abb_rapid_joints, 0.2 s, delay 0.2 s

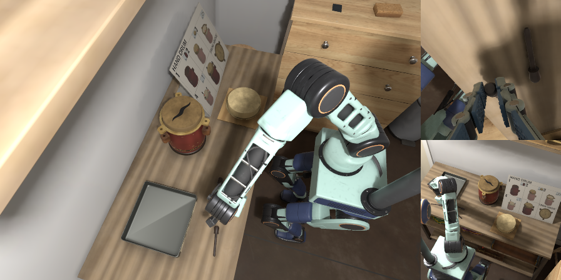R joints -24 37 25 108 -32 64 -12, 354 208 60, -7 -42 -91, 99 -17 1, 17. Torso joints 280. Base. Camera 344 481 950, 15 -46 -88, -96 -28 -2
MoveAbsJ [-23.5,37.3,25.3,108.0,-32.3,64.2,-11.9], vmax, fine, tool0;
g_MoveTo 17.2;
Set_torso [279.8];
Set_base [0.0,0.0,0.0];

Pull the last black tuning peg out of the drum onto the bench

MoveAbsJ [-25.3,41.7,24.0,106.6,-34.0,61.1,-9.7], vmax, fine, tool0;
g_MoveTo 0.0;
Set_base [0.0,-0.2,0.0];
